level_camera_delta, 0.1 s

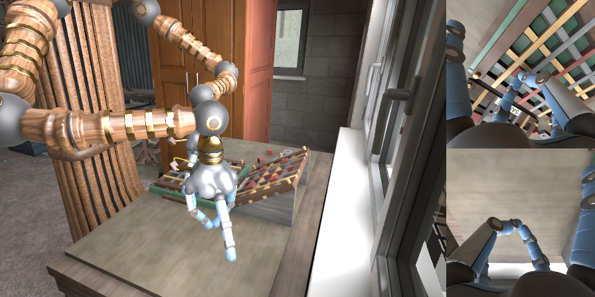R -30 444 571, 0 100 0, 94 0 35, 0, tips 0 -9 178, 131 0 169, 0 7 178, -131 0 169. L -71 450 846, -1 100 0, -90 -1 43, 0, tips 0 7 179, 125 0 173, 0 -6 178, -126 0 172. Base. Camera 531, 0 38 93, 100 1 0

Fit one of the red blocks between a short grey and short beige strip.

R500500500500500500500t500503499i500500500m500497499r500500500 L500495500500500500500t500474481i494500503m500536471r509500504 B500500500
